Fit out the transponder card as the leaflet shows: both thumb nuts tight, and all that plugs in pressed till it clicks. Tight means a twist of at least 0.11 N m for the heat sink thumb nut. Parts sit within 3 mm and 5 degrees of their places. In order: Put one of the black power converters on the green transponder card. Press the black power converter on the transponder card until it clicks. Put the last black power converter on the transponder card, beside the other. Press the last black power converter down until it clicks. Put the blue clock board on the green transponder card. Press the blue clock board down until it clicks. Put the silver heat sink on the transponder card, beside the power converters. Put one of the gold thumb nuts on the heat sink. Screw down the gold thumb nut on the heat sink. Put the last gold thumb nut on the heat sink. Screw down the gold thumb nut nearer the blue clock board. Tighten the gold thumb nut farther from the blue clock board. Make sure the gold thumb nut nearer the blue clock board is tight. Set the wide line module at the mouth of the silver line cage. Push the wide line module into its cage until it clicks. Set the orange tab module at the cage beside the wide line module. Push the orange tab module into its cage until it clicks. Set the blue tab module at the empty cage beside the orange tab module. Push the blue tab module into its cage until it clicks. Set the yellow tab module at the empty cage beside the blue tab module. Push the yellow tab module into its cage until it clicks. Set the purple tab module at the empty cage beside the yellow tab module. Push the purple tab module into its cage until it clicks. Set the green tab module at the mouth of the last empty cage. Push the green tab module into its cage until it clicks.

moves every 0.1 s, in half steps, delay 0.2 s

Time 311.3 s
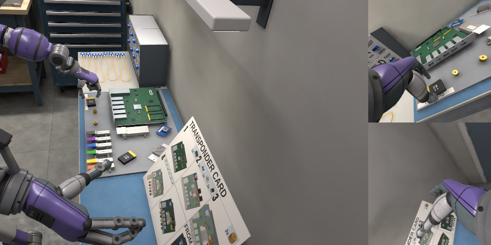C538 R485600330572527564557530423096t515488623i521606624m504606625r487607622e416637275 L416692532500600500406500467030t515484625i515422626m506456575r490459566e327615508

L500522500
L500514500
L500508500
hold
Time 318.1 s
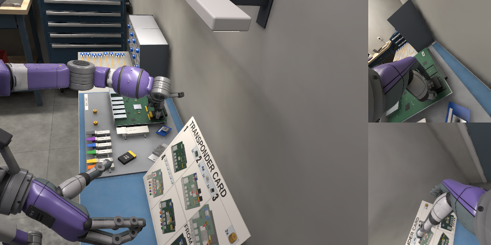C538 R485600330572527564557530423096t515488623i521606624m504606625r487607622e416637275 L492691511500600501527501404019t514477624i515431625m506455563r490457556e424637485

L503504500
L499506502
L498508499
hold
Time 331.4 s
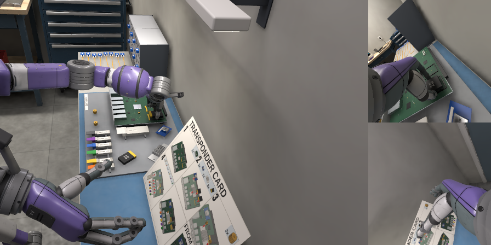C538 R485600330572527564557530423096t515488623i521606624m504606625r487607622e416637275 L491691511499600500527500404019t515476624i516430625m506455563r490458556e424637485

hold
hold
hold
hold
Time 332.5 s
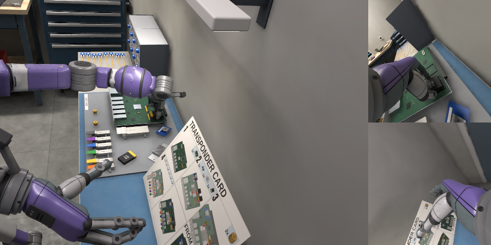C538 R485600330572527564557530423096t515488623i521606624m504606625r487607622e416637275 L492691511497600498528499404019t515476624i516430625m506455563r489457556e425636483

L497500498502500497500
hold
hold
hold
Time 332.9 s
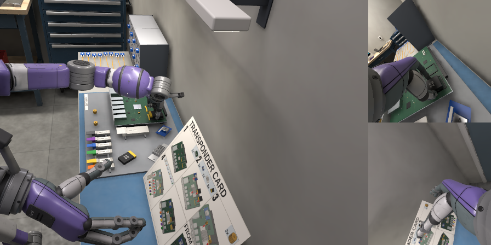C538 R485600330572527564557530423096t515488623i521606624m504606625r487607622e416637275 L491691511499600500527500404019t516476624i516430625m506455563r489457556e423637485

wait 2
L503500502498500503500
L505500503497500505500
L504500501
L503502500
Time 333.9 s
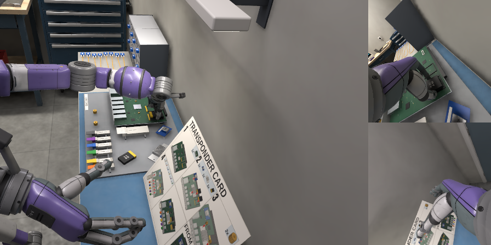C538 R485600330572527564557530423096t515488623i521606624m504606625r487607622e416637275 L492692511497600498527499404019t516477624i516430625m506455563r489457556e425637483

hold
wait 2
L500496500
L500492500
L500492500
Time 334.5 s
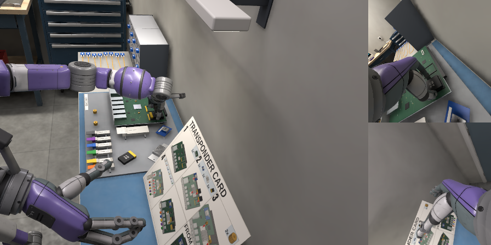C538 R485600330572527564557530423096t515488623i521606624m504606625r487607622e416637275 L492692511497600499527500404019t516477624i516430625m506455563r489457556e425637483

L500494500
L500496500
hold
hold
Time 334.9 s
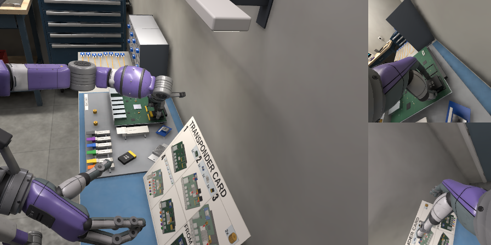C538 R485600330572527564557530423096t515488623i521606624m504606625r487607622e416637275 L492691511497600499527500404019t516477624i516430625m506455563r489457556e425636483

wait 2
L497500498501500498500
L495500497502502497500
L494500498502502497500
L496500499
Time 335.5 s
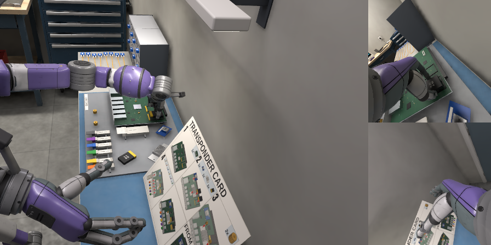C538 R485600330572527564557530423096t515488623i521606624m504606625r487607622e416637275 L492691511498600499527500404019t516477624i516430625m506455563r489457556e424637485

hold
hold
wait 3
L503502500499500502500
L504502501498500503500
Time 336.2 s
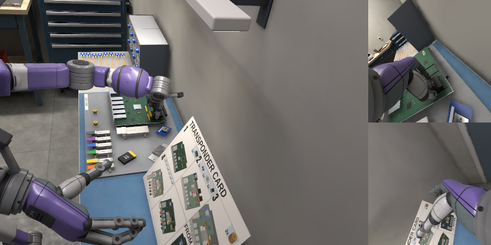C538 R485600330572527564557530423096t515488623i521606624m504606625r487607622e416637275 L491691511499600500526500404019t516477624i516430625m506455563r489457556e423637486

L504500501
L503500502499500502500
hold
hold
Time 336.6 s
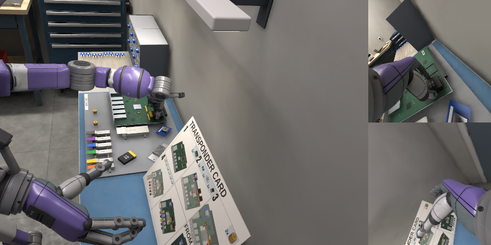C538 R485600330572527564557530423096t515488623i521606624m504606625r487607622e416637275 L492691511497600499526500404019t516477624i516430625m506455563r489457556e425637484

hold
hold
hold
L498498499501500498500
L497498498503502495500
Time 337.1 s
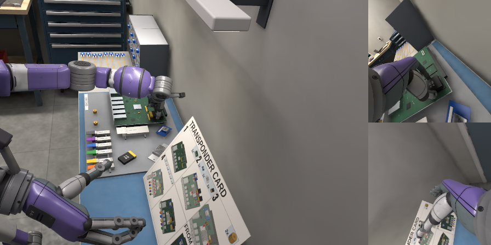C538 R485600330572527564557530423096t515488623i521606624m504606625r487607622e416637275 L492691511497600498526499404019t516477624i516430625m506455563r489457556e425637484

L494498498e486496520
L496500499501500496500
hold
hold
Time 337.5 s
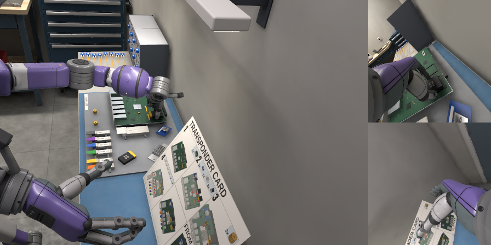C538 R485600330572527564557530423096t515488623i521606624m504606625r487607622e416637275 L491691510500600500525500403019t516477624i516430625m506455563r489457556e422637487

hold
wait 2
L503500502501494506500
L505500503500490510500
L504500501500492507500
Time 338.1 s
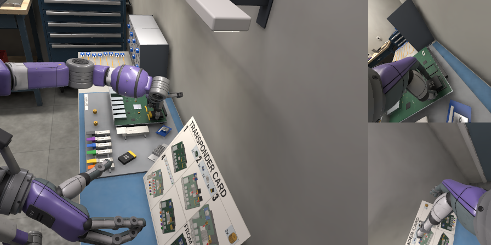C538 R485600330572527564557530423096t515488623i521606624m504606625r487607622e416637275 L491691511500600500526500403019t516477624i516430625m506455563r489457556e424636485

L500504500500498503500
L499506502
L500508500
hold
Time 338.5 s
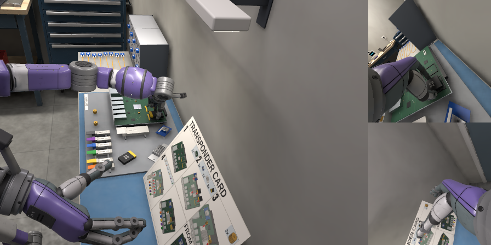C538 R485600330572527564557530423096t515488623i521606624m504606625r487607622e416637275 L492691511495600500530502405019t516477624i516430625m506455563r489457556e426636481

hold
L500504500
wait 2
L500500500
L500496500
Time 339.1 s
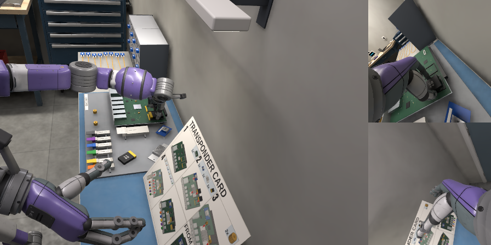C538 R485600330572527564557530423096t515488623i521606624m504606625r487607622e416637275 L492692511495600500530502405019t516476624i516430625m506455563r489457556e426636481

L500494500
L500494500
hold
hold
hold
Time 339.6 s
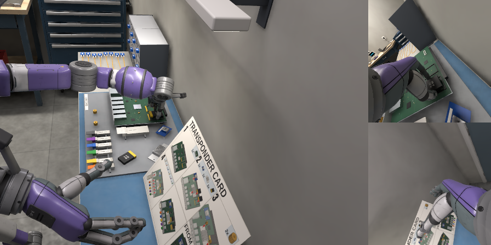C538 R485600330572527564557530423096t515488623i521606624m504606625r487607622e416637275 L492691511495600500530502405019t516476624i516430625m506455563r489457556e426636482

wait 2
L498500499500504497500
L495500497500508493500
L494500498500506493500
L497500498501504496500
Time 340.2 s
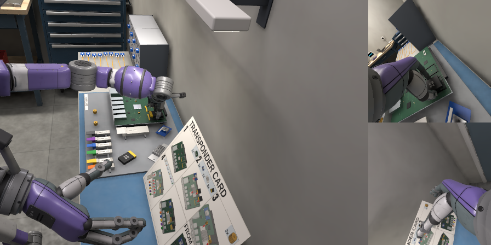C538 R485600330572527564557530423096t515488623i521606624m504606625r487607622e416637275 L492691511498600500527501404019t516476624i516430625m506455563r489457556e424636485

L500500497
hold
hold
hold
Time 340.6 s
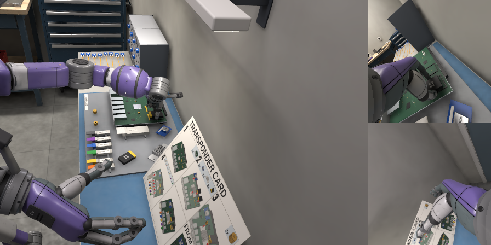C538 R485600330572527564557530423096t515488623i521606624m504606625r487607622e416637275 L491691510500600501526501403019t516476624i516430625m506455563r489457556e422637487

L500498500t500483496
hold
hold
hold
L503500502498500503500
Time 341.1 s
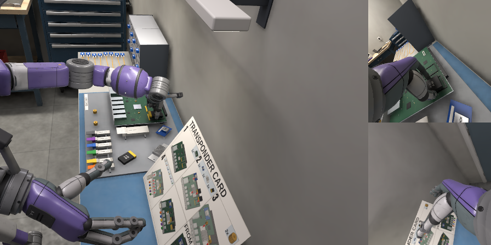C538 R485600330572527564557530423096t515488623i521606624m504606625r487607622e416637275 L491691510500600501526501403019t515476624i516430625m506455563r489457556e422637487

L505502503495498507500
L506502502495498507500
L504500501
L502498501499500502500
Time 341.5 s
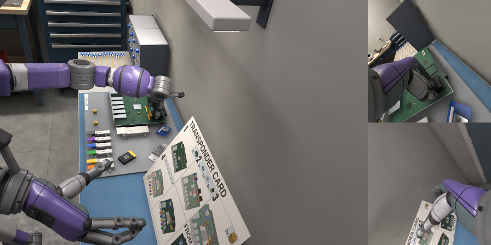C538 R485600330572527564557530423096t515488623i521606624m504606625r487607622e416637275 L492691511496600498527499404019t515476624i516430625m506455563r489457556e425636484

hold
hold
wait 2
L497500500502498497500
L494500498505498493500t503483496
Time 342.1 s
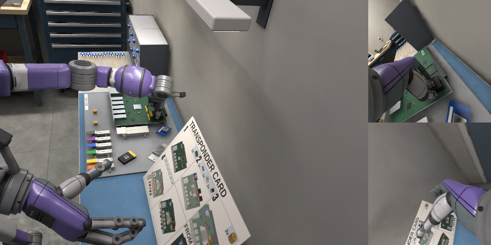C538 R485600330572527564557530423096t515488623i521606624m504606625r487607622e416637275 L492691511495600497527499404019t515476624i516430625m506455563r489457556e425636483

L494500498503500492500
L496500499
hold
L498500499500500500500
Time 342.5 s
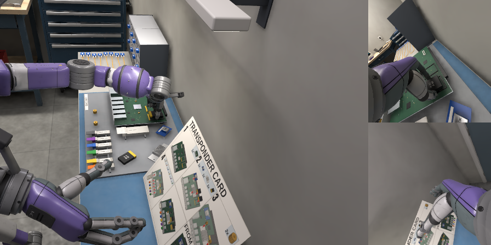C538 R485600330572527564557530423096t515488623i521606624m504606625r487607622e416637275 L491691511500600500527500404019t516477624i516430625m506455563r489457556e422637487

hold
L500500500
hold
hold
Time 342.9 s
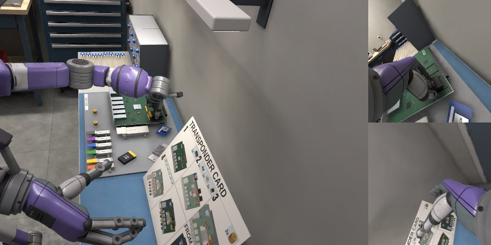C538 R485600330572527564557530423096t515488623i521606624m504606625r487607622e416637275 L491691511500600500527500404019t516477624i516430625m506455563r489457556e422637487

hold
L506500502499502504500
L510500503497502508500
L508502499497500508500
L503504500
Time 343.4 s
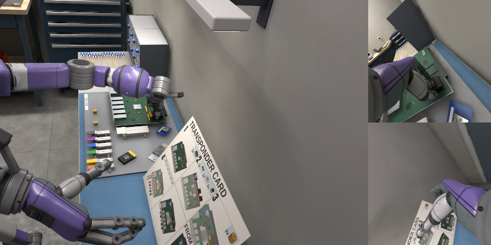C538 R485600330572527564557530423096t515488623i521606624m504606625r487607622e416637275 L492691511497600499526499404019t516477624i516430625m506455563r489457556e425636484

L500506500
L499506502t500483496
L498504499
hold
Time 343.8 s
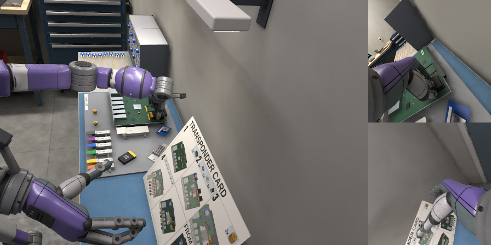C538 R485600330572527564557530423096t515488623i521606624m504606625r487607622e416637275 L492692511495600498527499404019t516476624i516430625m506455563r489457556e426636482

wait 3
L500498500
L500494500
L500490500
hold
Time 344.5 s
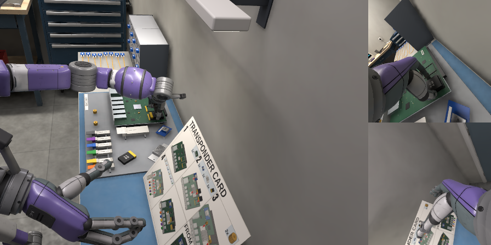C538 R485600330572527564557530423096t515488623i521606624m504606625r487607622e416637275 L492692511495600498527500404019t516476624i516430625m506455563r489457556e426636482

L500496500
L500498500
hold
hold
hold
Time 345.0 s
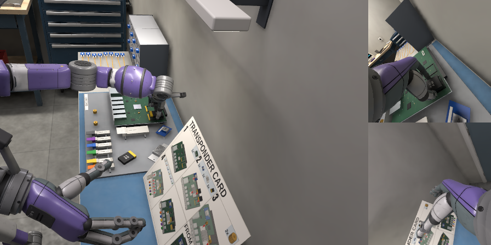C538 R485600330572527564557530423096t515488623i521606624m504606625r487607622e416637275 L492691511495600498527499404019t515476624i516430625m506455563r489457556e426636482

L496500499502500497500
L494500498503500492500
L493500500502500494500
L496500499501500496500
hold
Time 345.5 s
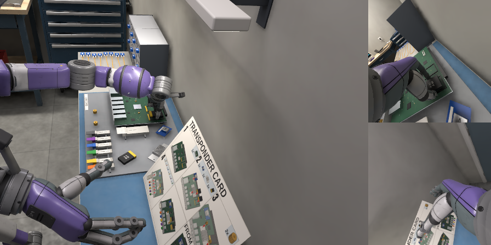C538 R485600330572527564557530423096t515488623i521606624m504606625r487607622e416637275 L491691511499600500527500404019t515476624i516430625m506455563r489457556e423637486

hold
hold
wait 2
L503500502499500504500t502484496
L506502502499498509500
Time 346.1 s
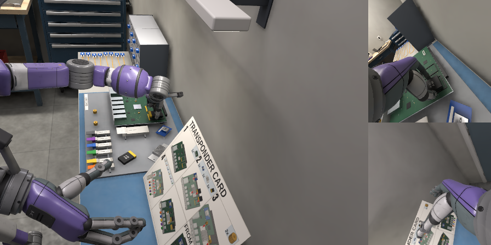C538 R485600330572527564557530423096t515488623i521606624m504606625r487607622e416637275 L491691511500600500527500404019t515476624i516430625m506455563r489457556e422637487

L506502502
L504500501499498504500
hold
hold
